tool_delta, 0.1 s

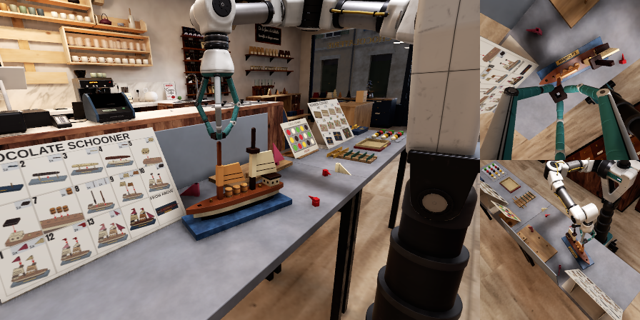R -59 122 633, -2 100 -1, 90 2 -43, 27, tips 0 -21 199, 13 8 197, -20 12 199. Base. Camera 386, -1 30 95, 100 3 0

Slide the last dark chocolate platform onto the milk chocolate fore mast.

R506497503500499498485t500507498i498498500m508491497 B500500500
